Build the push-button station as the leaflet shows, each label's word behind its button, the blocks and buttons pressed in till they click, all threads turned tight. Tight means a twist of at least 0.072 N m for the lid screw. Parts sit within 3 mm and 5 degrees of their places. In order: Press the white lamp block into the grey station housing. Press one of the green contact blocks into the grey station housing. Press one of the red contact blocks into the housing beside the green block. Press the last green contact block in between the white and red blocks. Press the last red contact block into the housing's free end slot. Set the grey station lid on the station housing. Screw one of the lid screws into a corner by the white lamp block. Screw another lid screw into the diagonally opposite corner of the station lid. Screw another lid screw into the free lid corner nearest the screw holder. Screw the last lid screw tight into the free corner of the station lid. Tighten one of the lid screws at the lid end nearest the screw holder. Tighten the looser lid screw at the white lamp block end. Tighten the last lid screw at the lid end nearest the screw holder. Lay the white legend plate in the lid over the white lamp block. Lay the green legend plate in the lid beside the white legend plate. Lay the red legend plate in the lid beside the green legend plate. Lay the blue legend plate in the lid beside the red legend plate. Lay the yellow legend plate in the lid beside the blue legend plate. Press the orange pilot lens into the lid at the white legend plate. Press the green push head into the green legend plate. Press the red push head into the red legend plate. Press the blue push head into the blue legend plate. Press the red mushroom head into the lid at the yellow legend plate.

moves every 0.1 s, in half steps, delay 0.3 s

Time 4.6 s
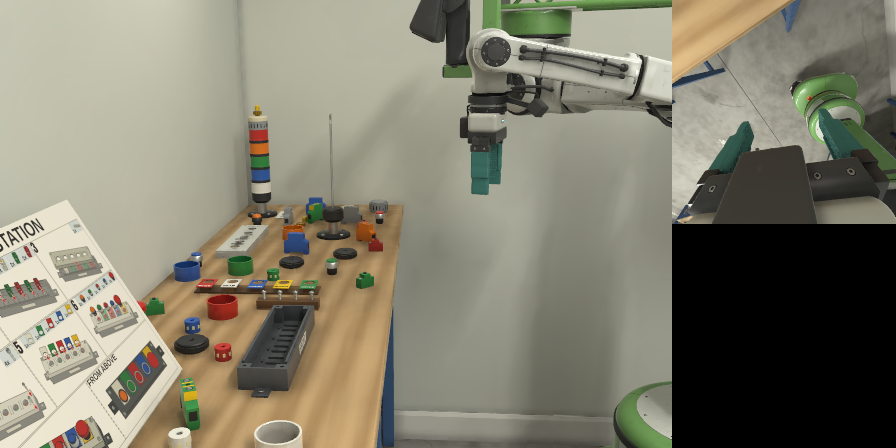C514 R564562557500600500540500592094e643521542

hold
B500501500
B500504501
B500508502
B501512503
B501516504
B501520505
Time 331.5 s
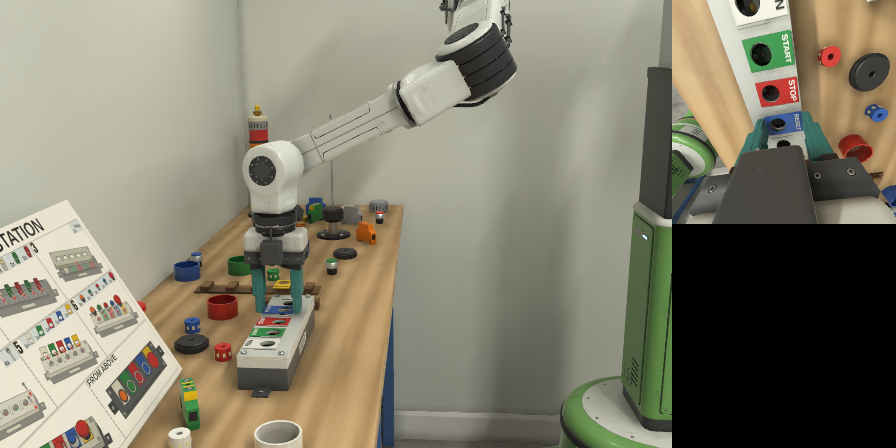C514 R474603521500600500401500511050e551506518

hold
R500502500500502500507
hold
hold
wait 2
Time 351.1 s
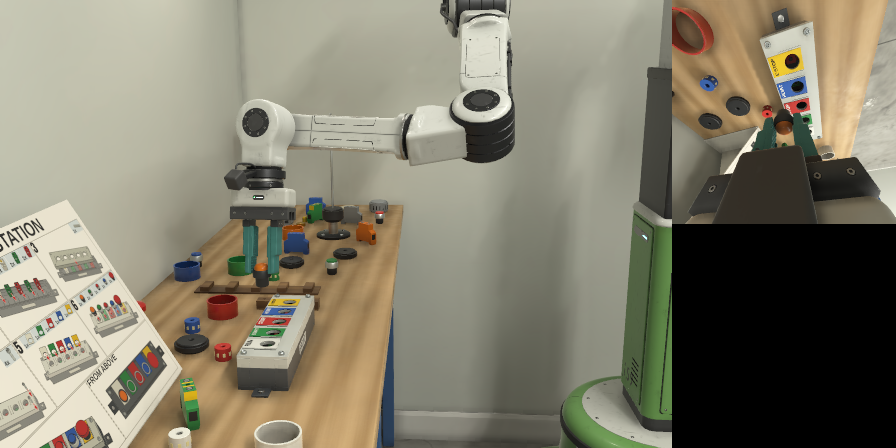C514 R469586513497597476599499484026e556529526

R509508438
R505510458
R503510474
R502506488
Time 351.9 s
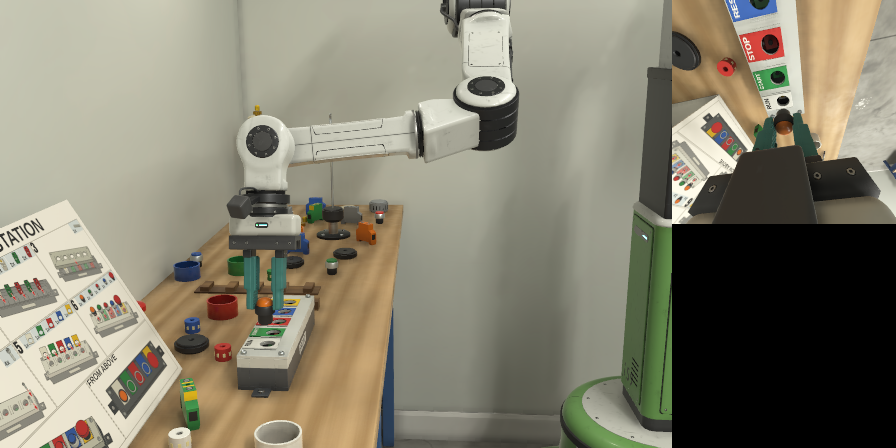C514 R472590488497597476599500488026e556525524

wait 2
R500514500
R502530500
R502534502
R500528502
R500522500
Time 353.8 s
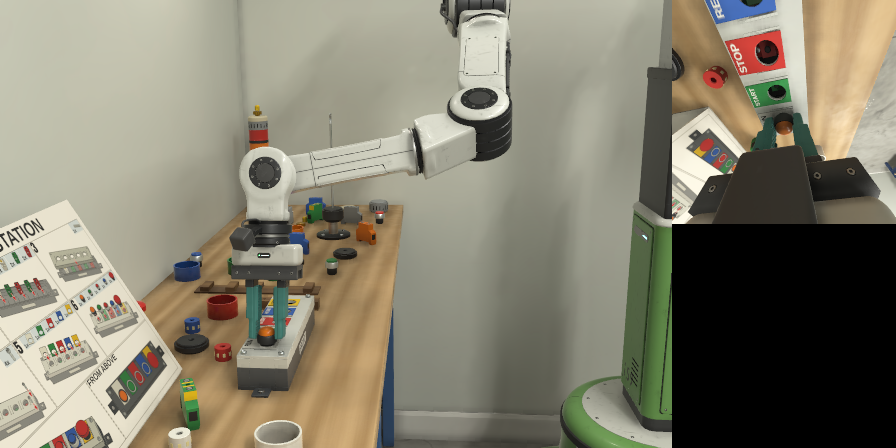C514 R472602488497597476599500488026e555530527

R502530500
hold
hold
R502520502
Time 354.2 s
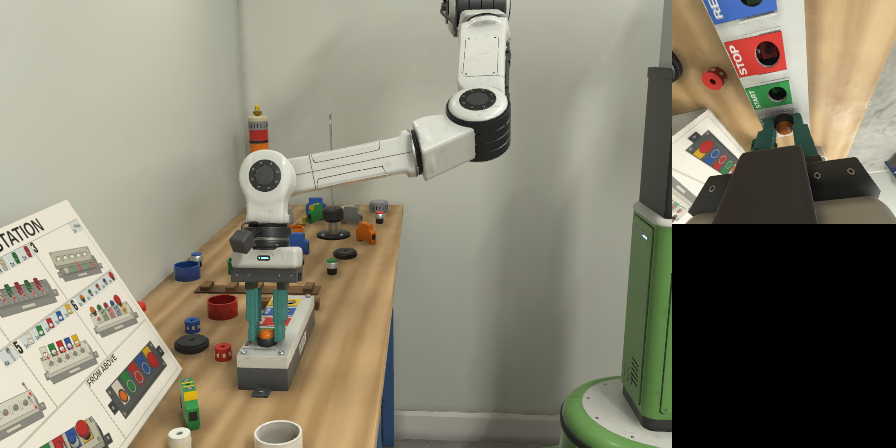C514 R472602488497597475599500488026e554530528

R502508500
R502502500
R502496500
hold
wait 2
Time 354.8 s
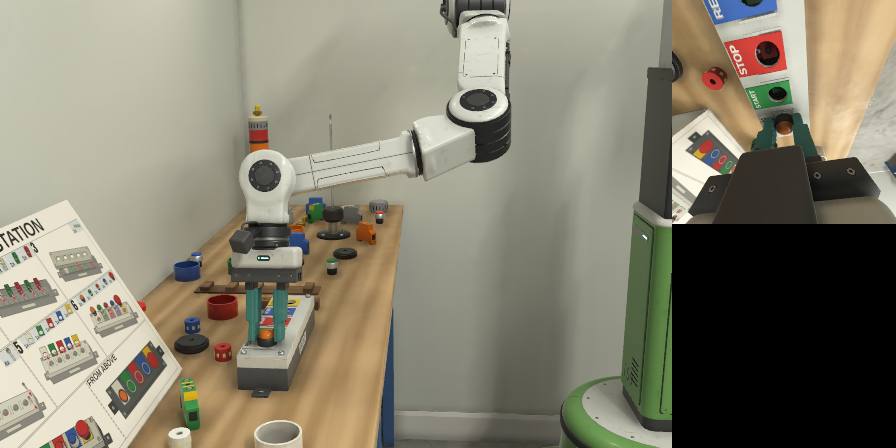C514 R472602488497597476599500488026e555530527

R502496500500498500512
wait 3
R502496500500500500500
hold
hold
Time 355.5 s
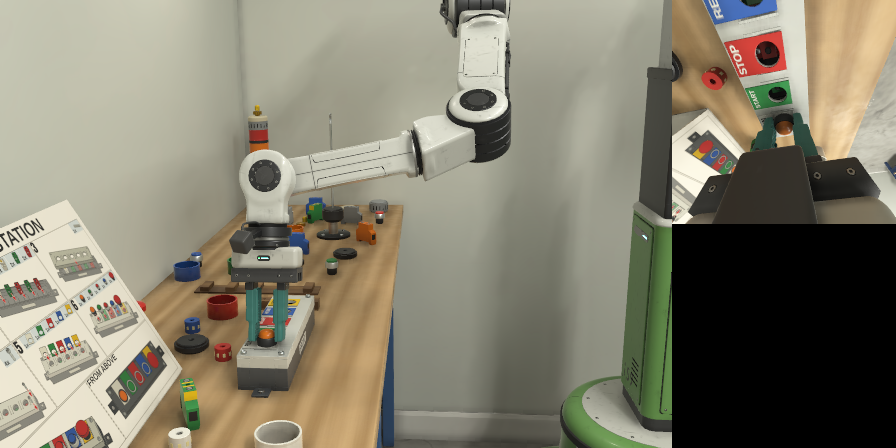C514 R472601488497597476599500489035e555530527

hold
R500480500500500500504
R500460504
R509448526502504500500
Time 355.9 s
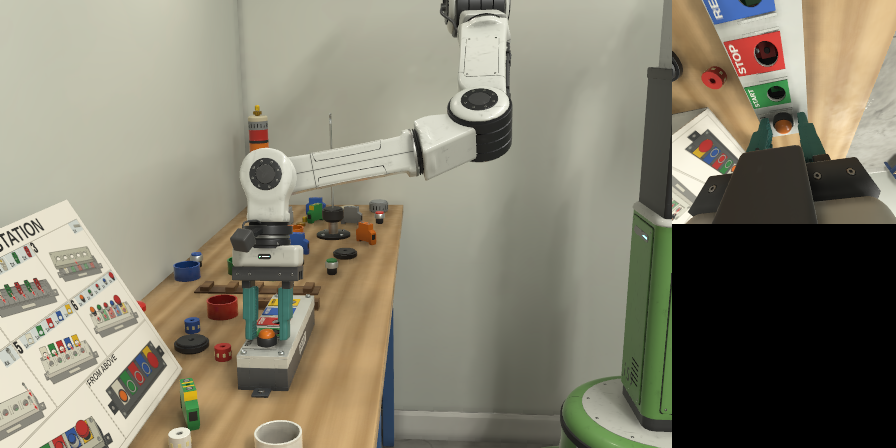C514 R472601488497597476599500488038e555530527

R517448552504506498500
R520458580506510498500
R516472604508514498500
R515482618508518498500
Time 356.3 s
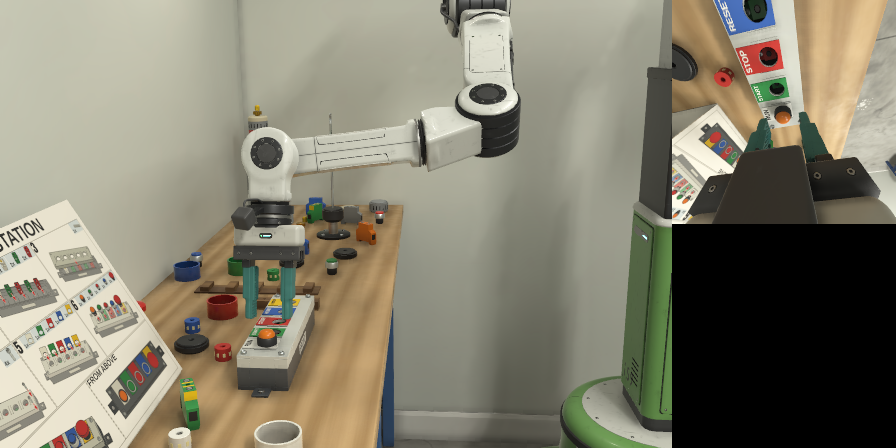C514 R475590496497597477599500485042e560528525

R511488622508520498500
R507494624510520498500
R505496622512522496500
R507500622512522496500
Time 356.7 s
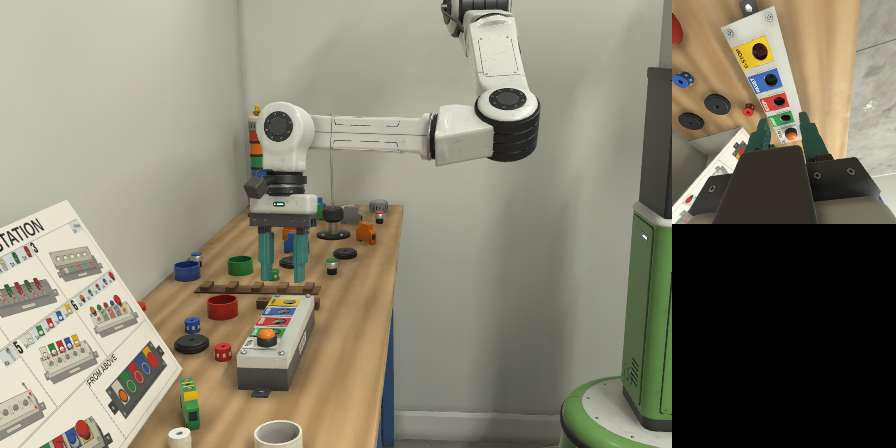C514 R478586521495598483596500472042e566531527

R507502624510522496500
R507502624510522494500e474494497
R507502622510520494500e466486493
R511504620510518496500e464500503
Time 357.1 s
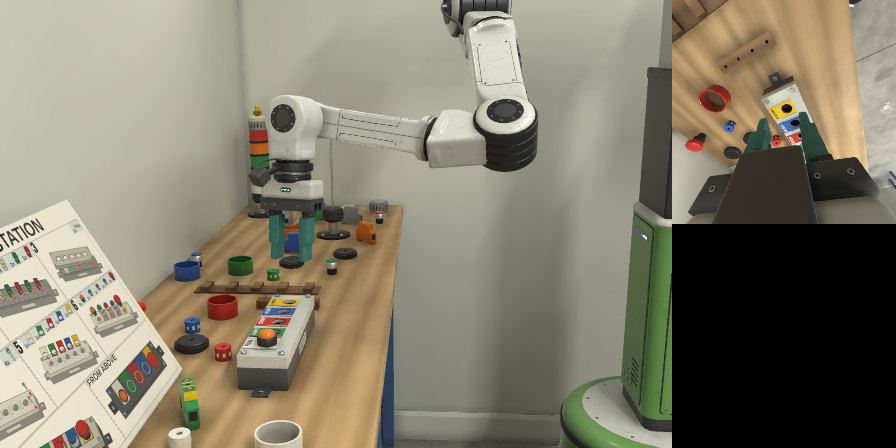C514 R479586547496600491590500456042e565535530

R513506622508518496500e456494501
R517508620506516496500e450496505
R519510618506512496500
R523512618e453522527
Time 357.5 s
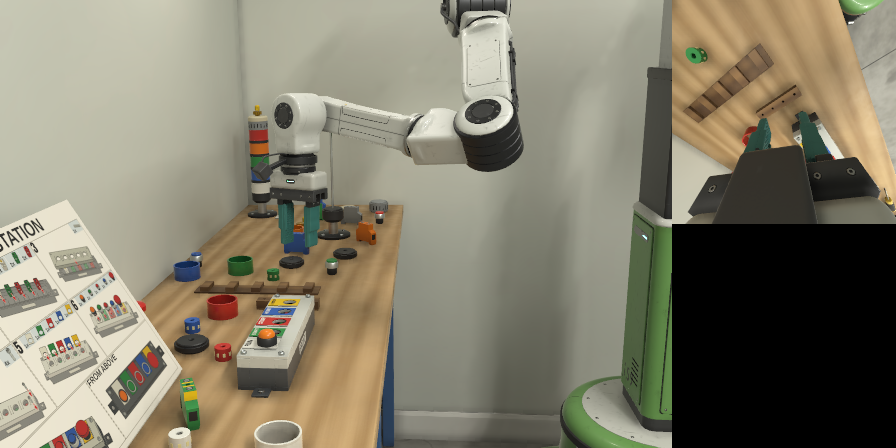C514 R481587570498600497584500445042e556533529

R528514613e446512523
R532518601e457516525
R534522587e471530535
R531526569e487534532
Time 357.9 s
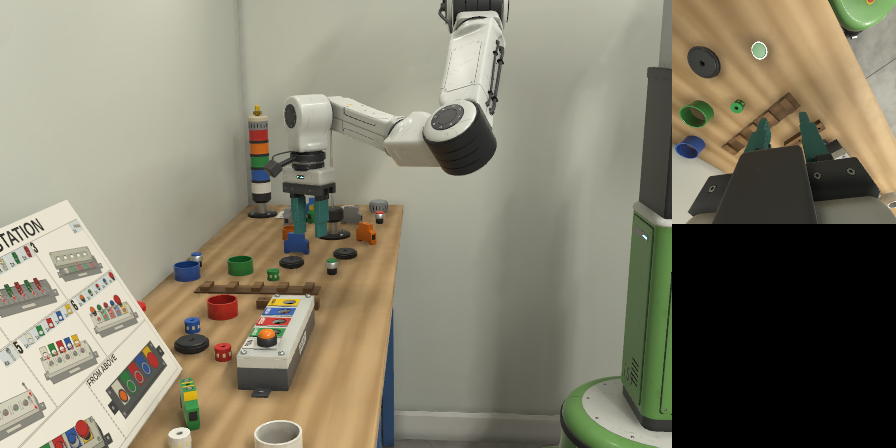C514 R487590596500600499581499441042e545536534

R527528549
R519526530
R510524514
R504514504
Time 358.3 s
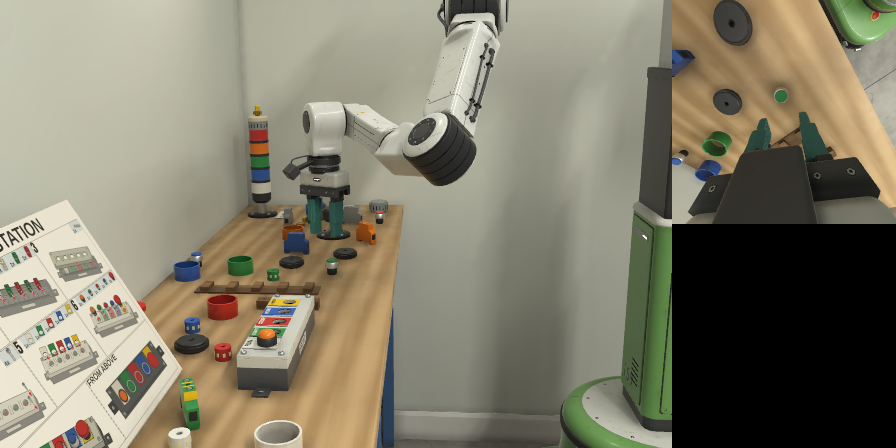C514 R493595611500600499581500441042e541542541

R502504500
hold
hold
hold
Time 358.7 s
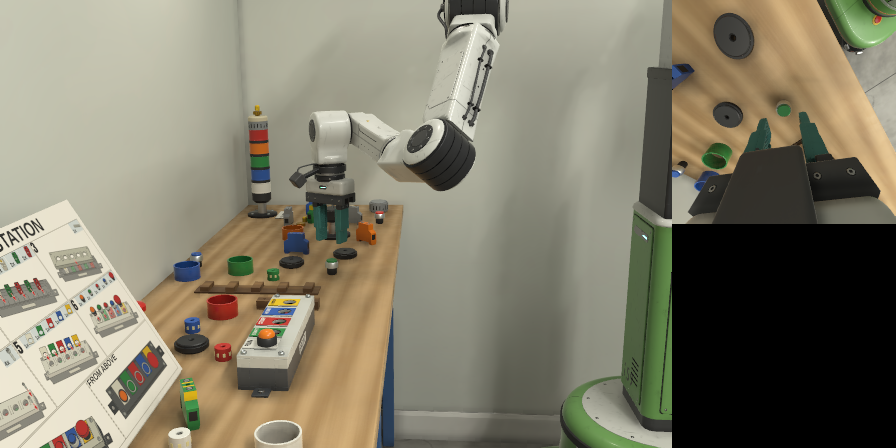C514 R495598613500600499581500441042e541544542

R498520500
R498540498500502500500
R500548498
R500542498
R500532500
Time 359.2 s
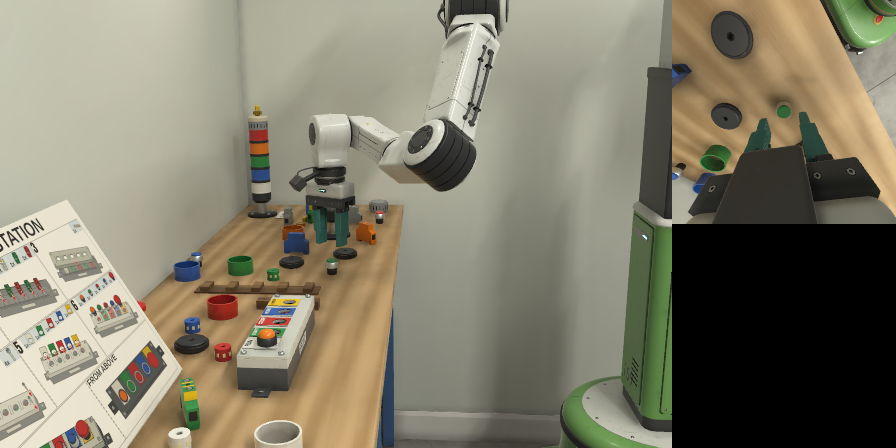C514 R494604613500600499580499440042e542544542

R500522500
R500514500
R500508500
hold
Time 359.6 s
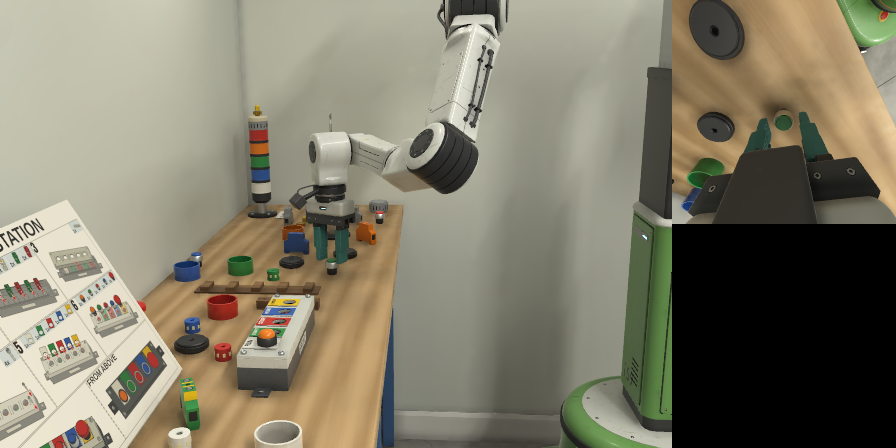C514 R494611612500600499580499440042e543545543

hold
R500500502500500500460
R500500502500500500460
R500500500500500500460
hold
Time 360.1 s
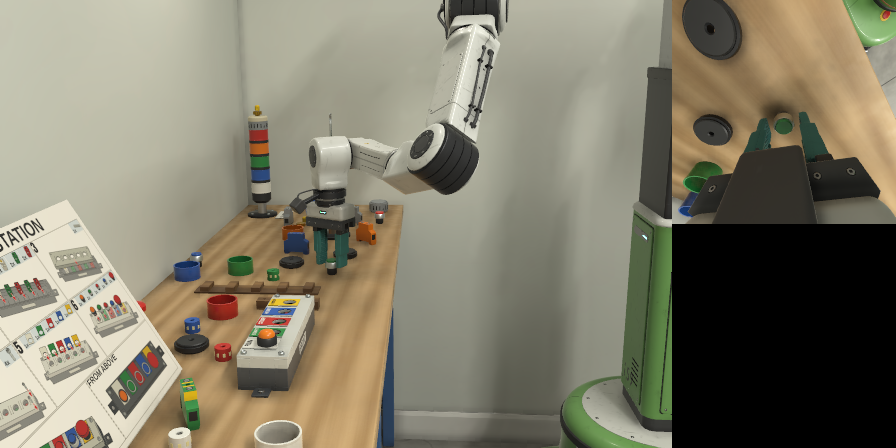C514 R494611612500600499580500440042e543546543

R500498500500500500467
hold
hold
hold
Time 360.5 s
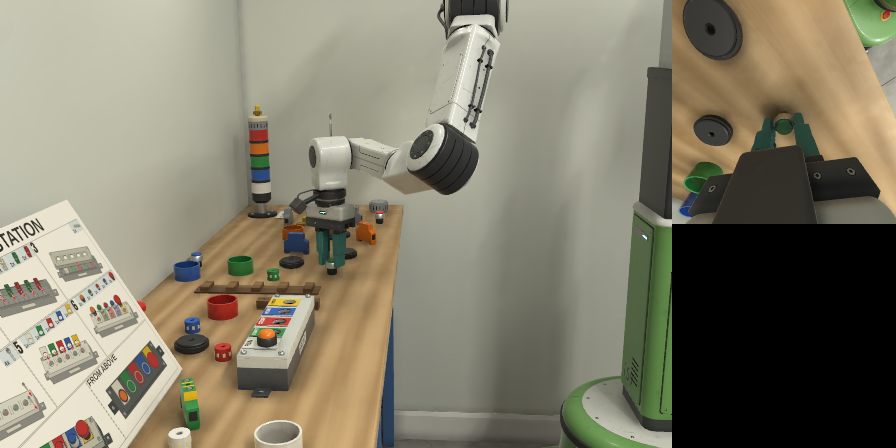C514 R494612613500600499580500440027e543546543

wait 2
R502480500
R500456498
R496434496
R490422492500498500500e492488492
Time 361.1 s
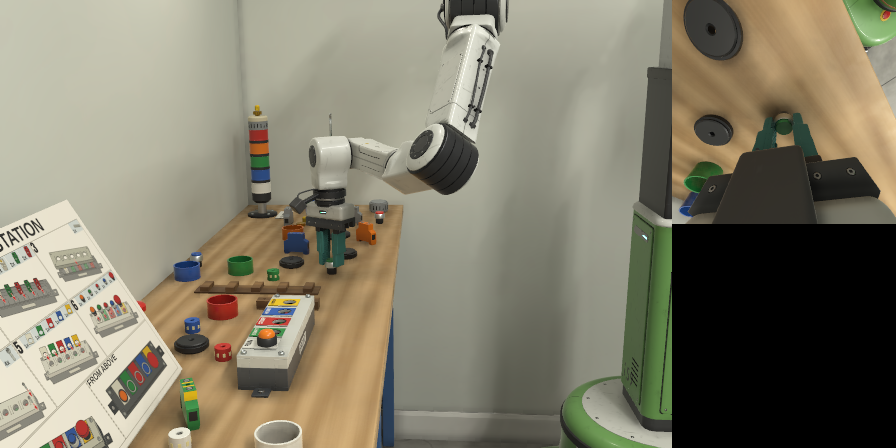C514 R495610613500600500580500440026e543545543

R467422469500494500500e490480486
R443434443500490500500e471444463
R432450423500488500500e475432455
R434464409500486500500
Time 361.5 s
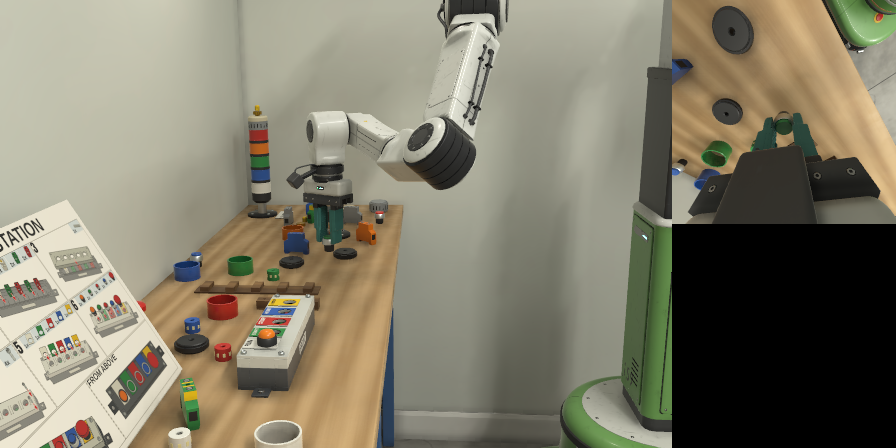C514 R491594610500600500582500442026e541542540

R442474399500484500500
R450482393500482500500
R462486389500482500500
R472490385500482502500
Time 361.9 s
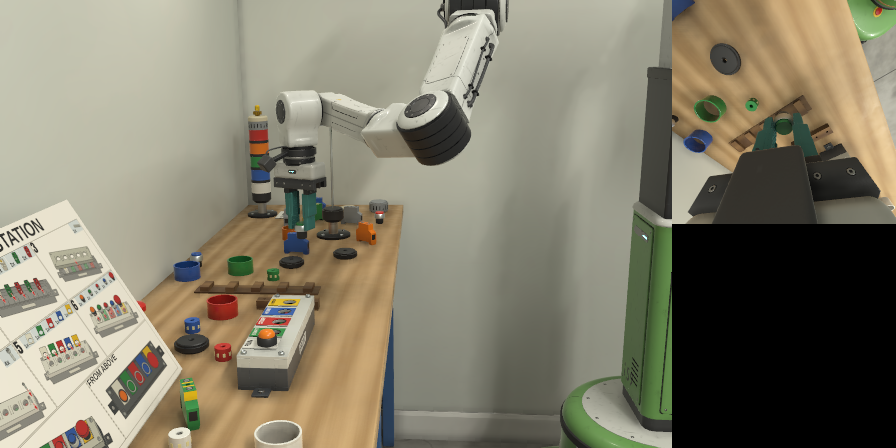C514 R477586591500600500587500451026e539530532

R479494380500482502500
R487496380498482500500
R495496382498482500500
R501498382500482500500
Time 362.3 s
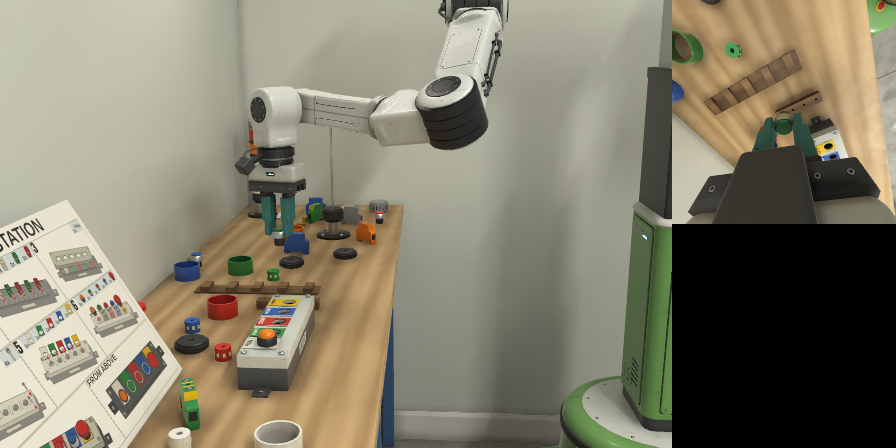C514 R470584566500600500593500463026e546524526

R507500380500482500500
R509502380500482500500e530492491
R511504382498486500500
R514506384498488500500
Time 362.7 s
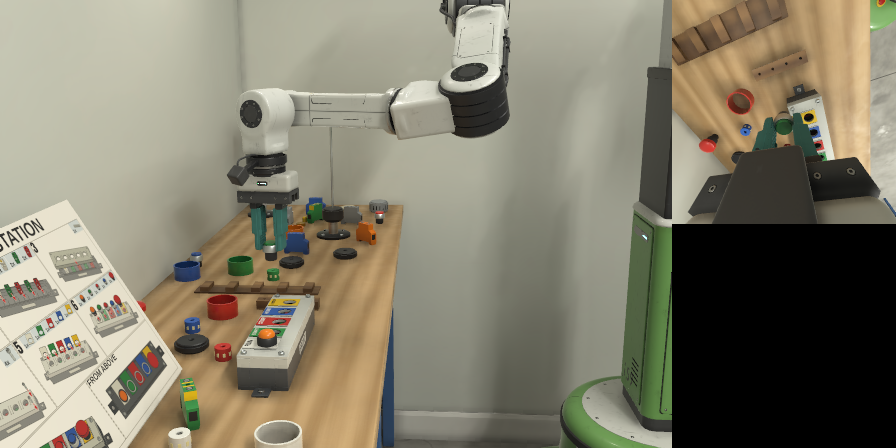C514 R470583540500600500597500476026e553519522

R514508392498490500500
R512510402500492502500
R508514420
R507518438498498500500
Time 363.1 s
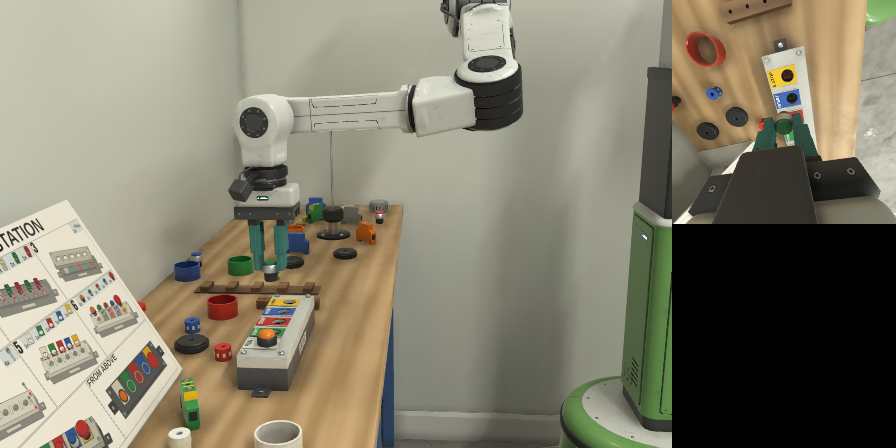C514 R472585514500600500599500486026e557517520

R503518460
R502518478
R502512490500500500500
hold
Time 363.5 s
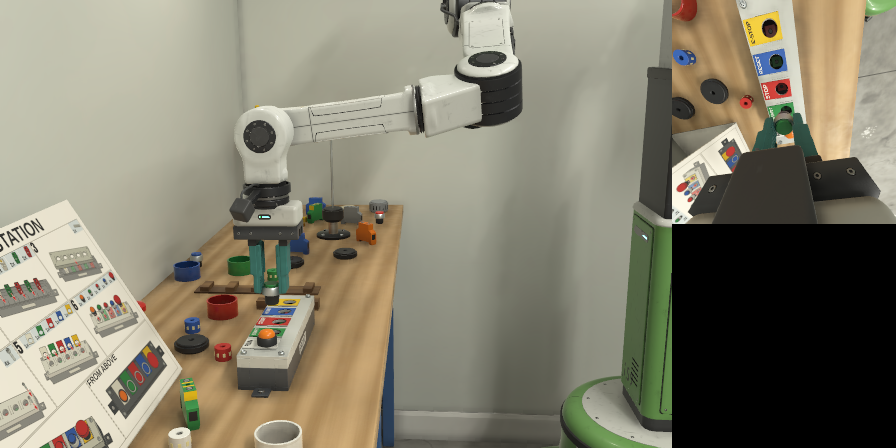C514 R473589500500600500599500488026e556516520

hold
R500498502
hold
hold
hold
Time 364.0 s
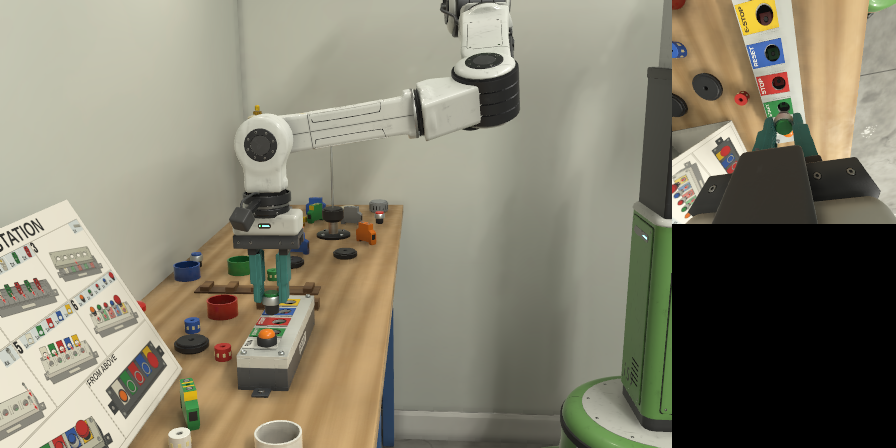C514 R474590499500600500599500488026e556517520

R500514500
R500528500
R500534502
R500528502
R500522500
R500514500
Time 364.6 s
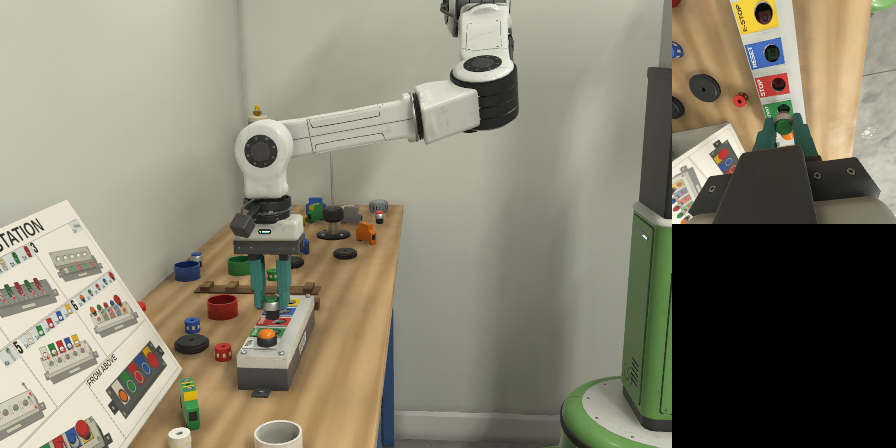C514 R474595499500600500599500488026e555519521

R500508500
R500506500
hold
hold
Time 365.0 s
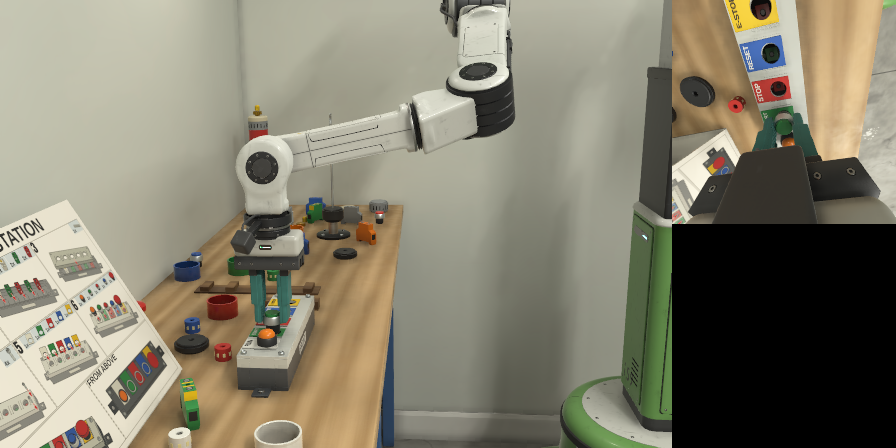C514 R473599499500600500599500488026e554520522

hold
R500508500
R500516500
R500522502
R500524502
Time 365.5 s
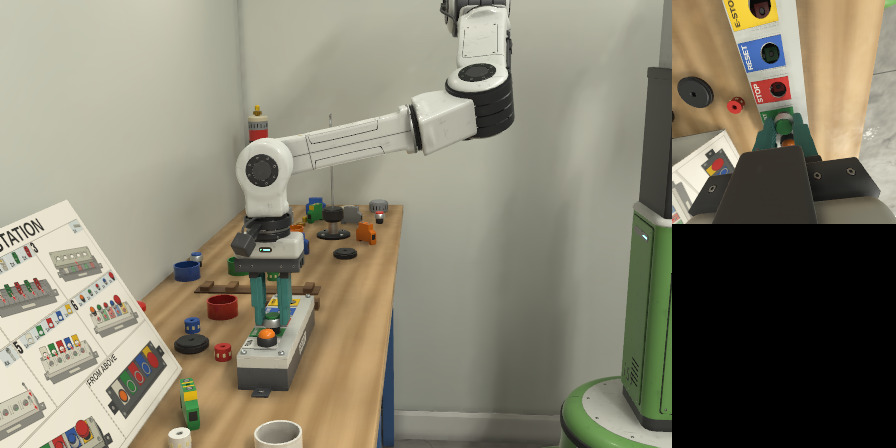C514 R473599499500600500599500488026e554521522

R500530502
R500534502
R500528502
hold
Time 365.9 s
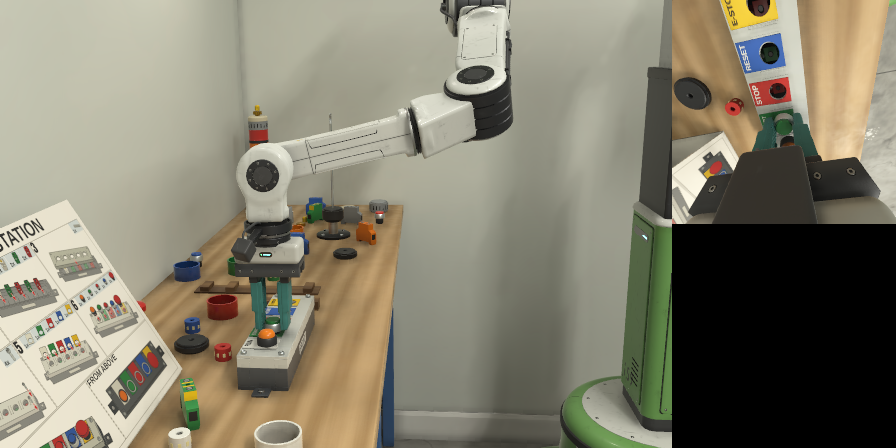C514 R473602499500600500599500488026e553522523

hold
R500518502
R500508502
R500502502
R500496502
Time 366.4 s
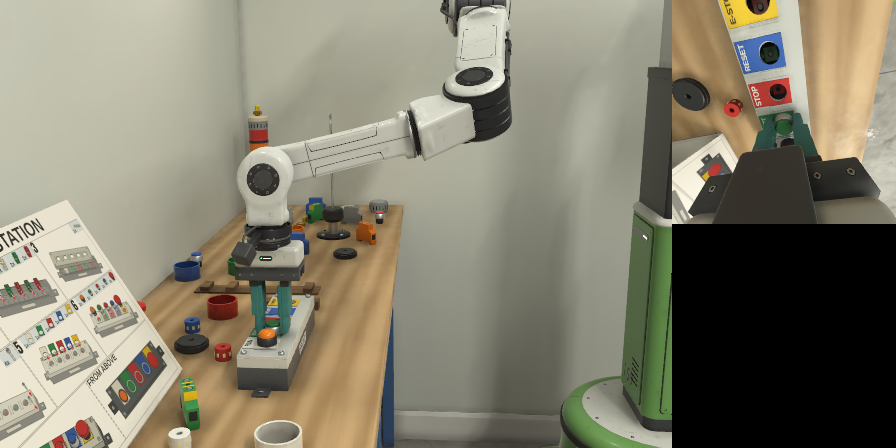C514 R473602499500600500599500488026e553522523

hold
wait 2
R500496500500500500512
hold
hold
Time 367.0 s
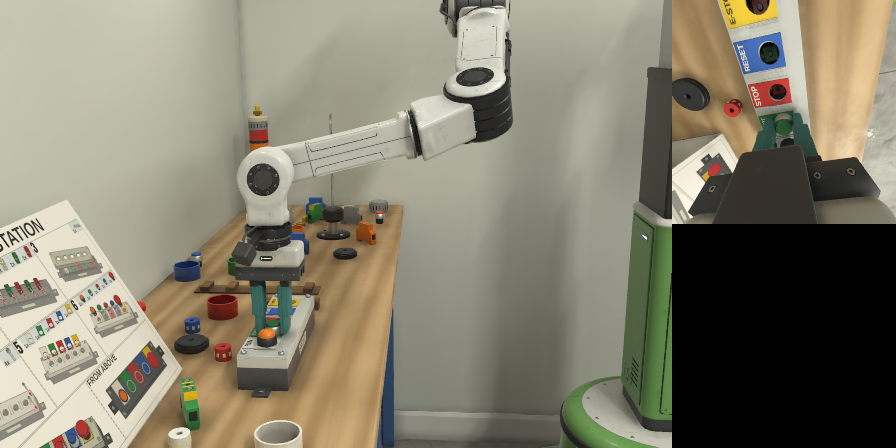C514 R473602499500600500599500488026e553522523

hold
hold
hold
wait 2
R500480500500500500504
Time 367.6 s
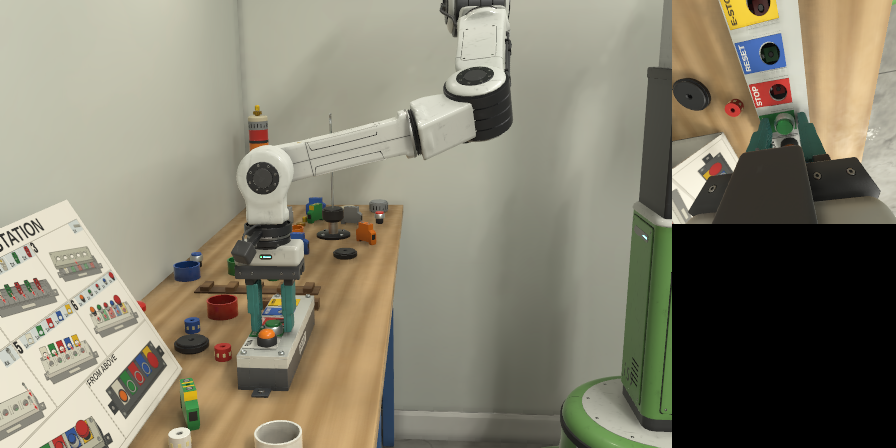C514 R473602499500600500599500488038e553522523

R498460504500502500500
R480454518500508500500
R461460541500516500500
R447468569500524500500
R446476589500532500500
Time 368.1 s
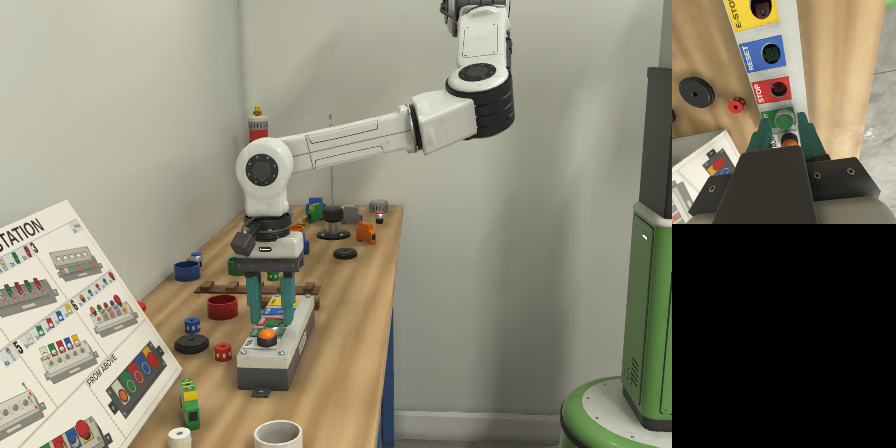C514 R473596500500600499599500487038e554519522

R454484605502538500500
R464488615502542500500
R479490618500546500500
R491492620500548500500
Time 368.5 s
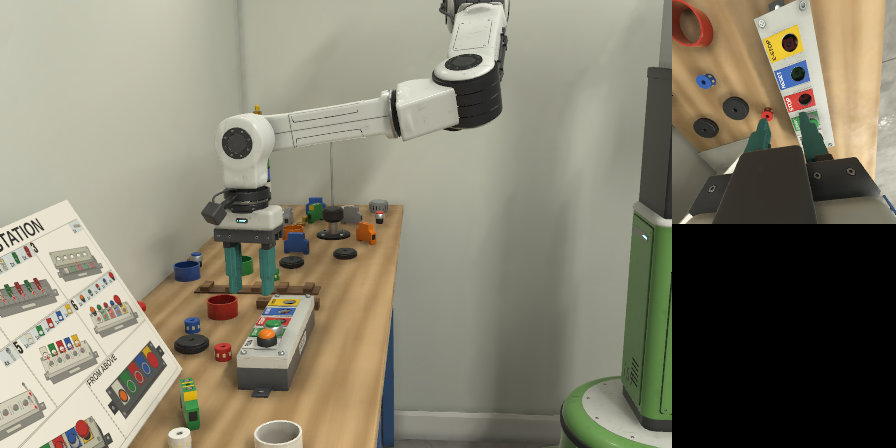C514 R462590516500600499594500467042e546516522

R503494620500550500500e482508508
R511496620500552500500
R519496620502554500500
R524496616502556500500
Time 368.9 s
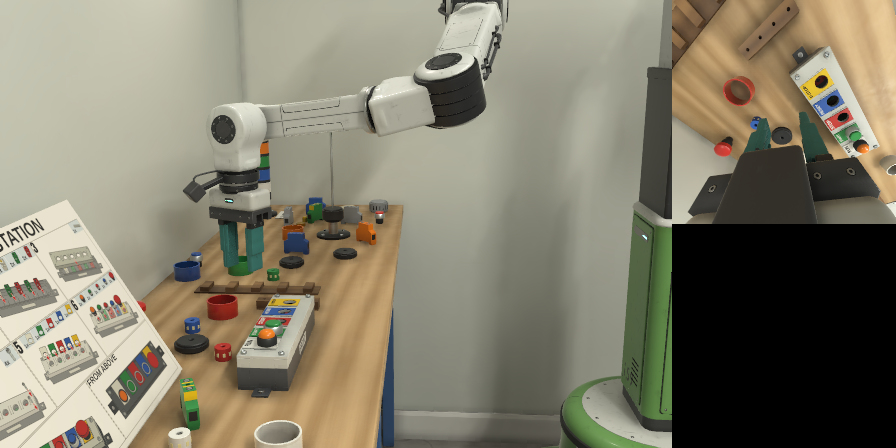C514 R458588542500600500577500437042e541517524

R530498615500560498500
R534498613500560498500
R536498611500560500500
R538500611502562500500
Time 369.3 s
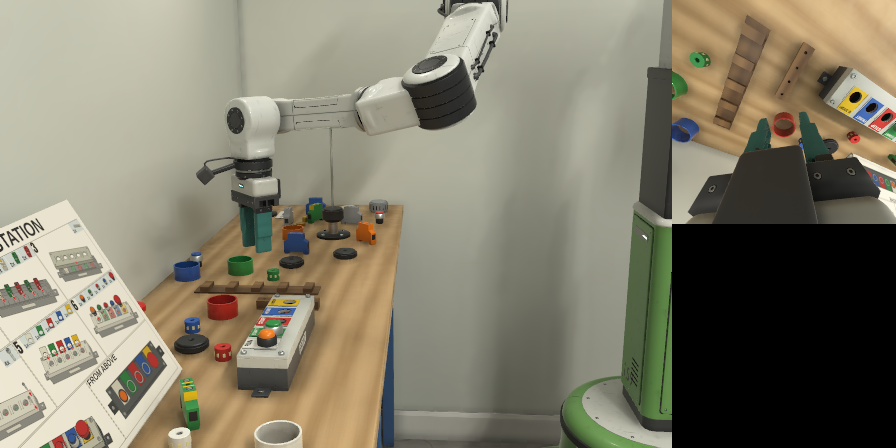C514 R463587567500600500545500411042e536517525

R542500611502562500500e457506525
R544500609500562500500e451508529
R546500609500564500500
R546500607500564500500
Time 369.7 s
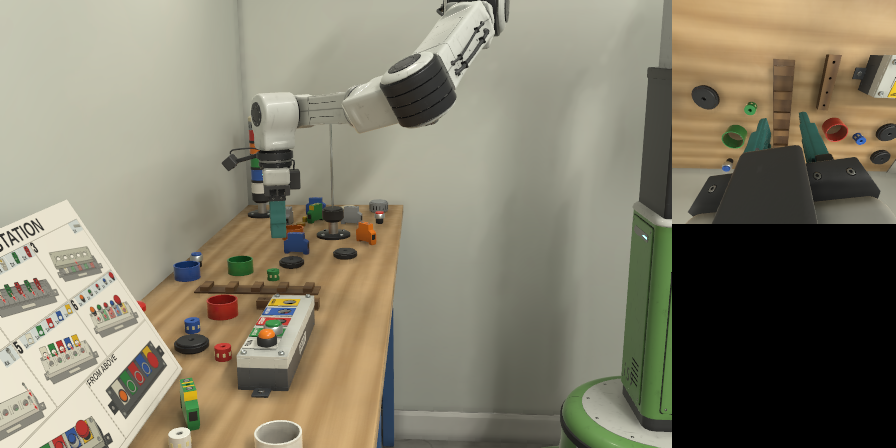C514 R471587592500600500500500400042e527517530

R548500605502564500500
R550500607502564498500
R550500607500562498500
R552502607500562500500
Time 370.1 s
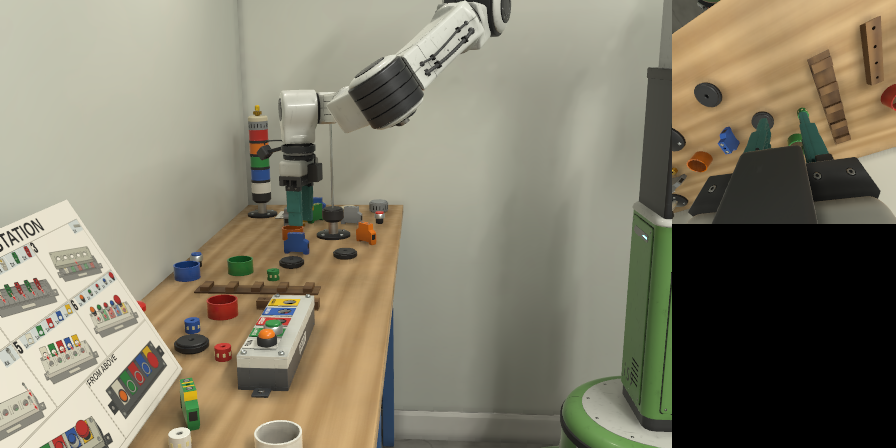C514 R483587618499600500448500415042e514517539

R552502607500562500500e436516589
R550502607500560500500e440516595
R550502607502558500500
R552504607502558500500
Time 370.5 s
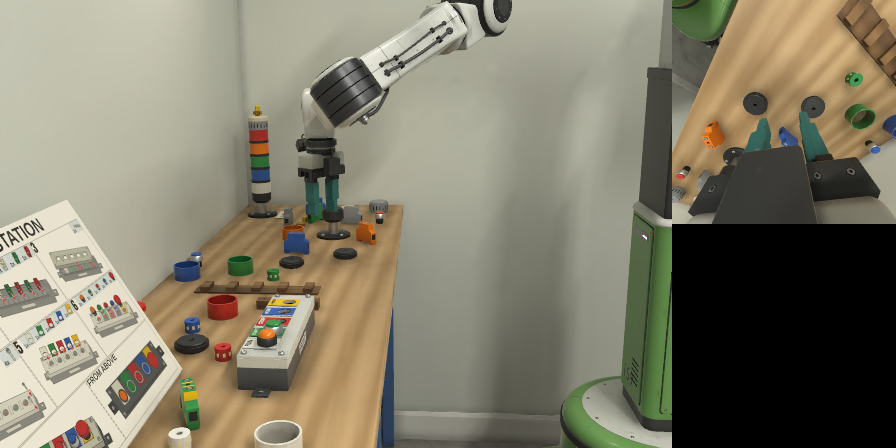C514 R493588638500600500417500444042e498519557

R552504607500556500500
R550504609500554500500
R548504609502552500500
R548504609502550498500
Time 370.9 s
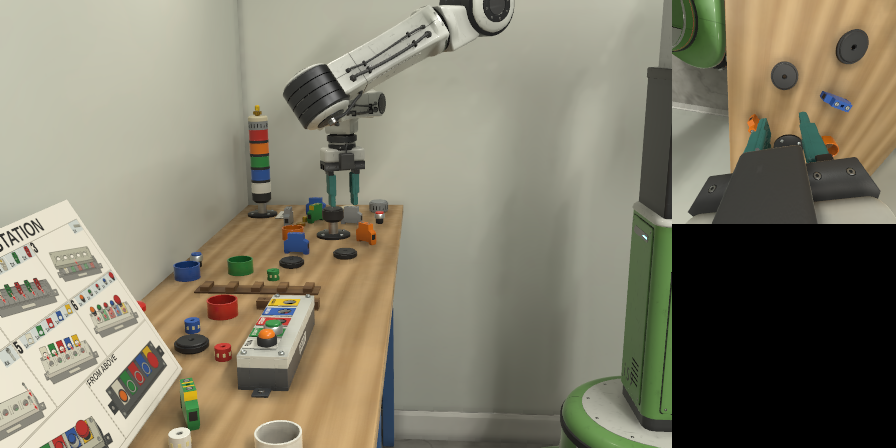C514 R504588662500600500401500485042e487521582

R546506613500548500500
R544508613500546500500
R540510611502542500500
R536510609502536500500e526500615
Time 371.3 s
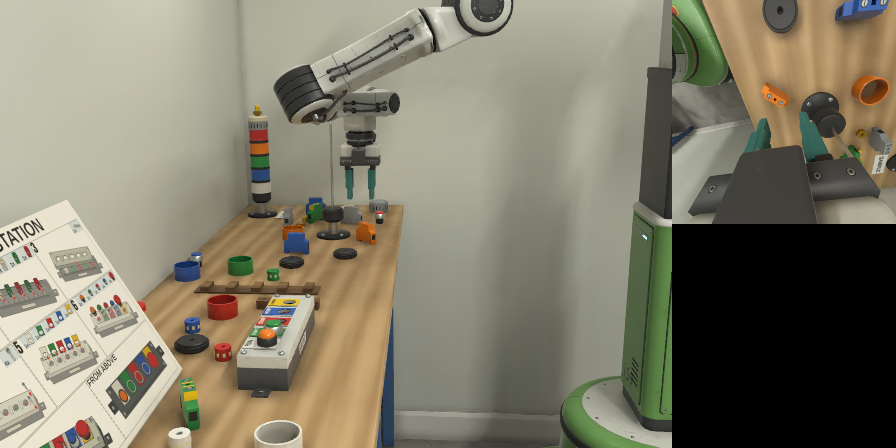C514 R515590686500600500403500524042e483520611

R530512601500530500500
R522516590502524500500
R512518574502514500500
R507520556502506500500
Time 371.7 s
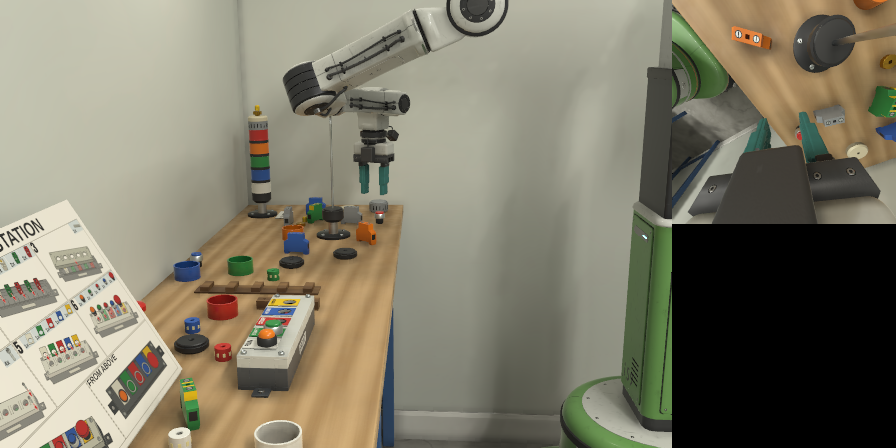C514 R525592712500600499416500554042e488519636

R503520536
R500518520
R500510508
R500504502500500500500
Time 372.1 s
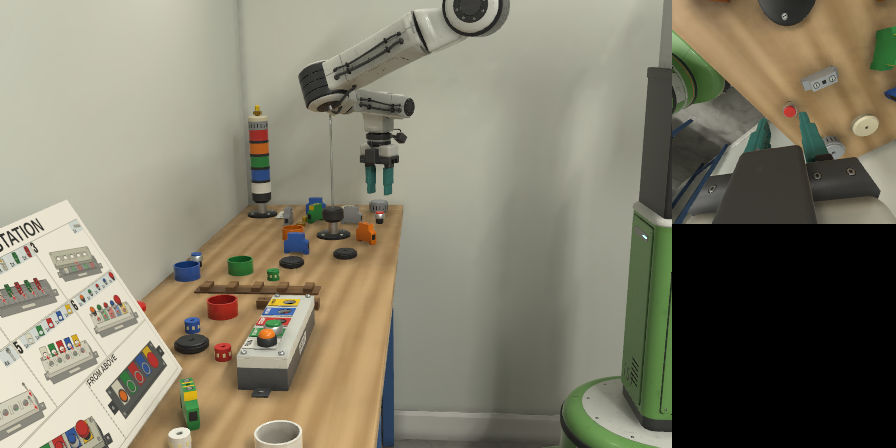C514 R527597725500600500420500560042e494520648

hold
hold
hold
R500520498
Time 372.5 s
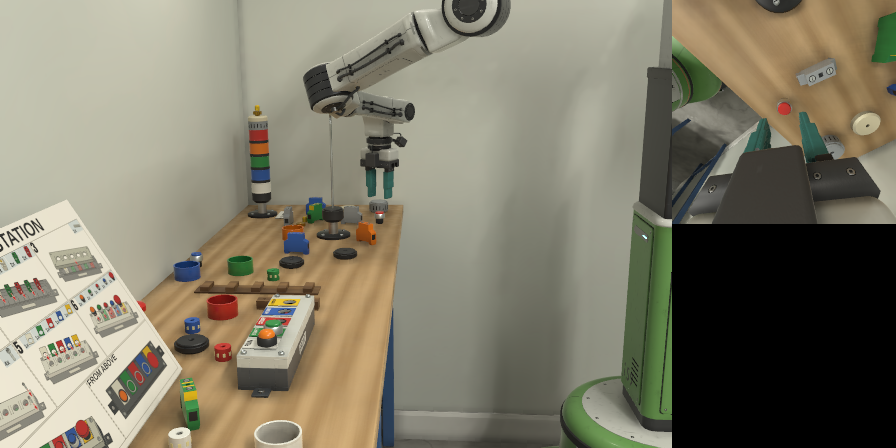C514 R527598726500600500420500560042e495520649

R498540498
R498548500
R498542502
R500532500
